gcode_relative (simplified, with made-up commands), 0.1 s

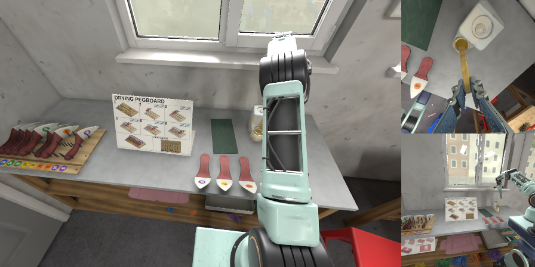R 633 -155 257, -19 -23 -96, 76 -65 1, 13. Base. Head 6 49. Camera -2 143 762, 66 7 -75, 10 -99 0

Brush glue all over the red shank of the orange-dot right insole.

G91 G1 X0.6 Y0.1 Z0.3 A0.0 B0.5 C0.0 S9.3
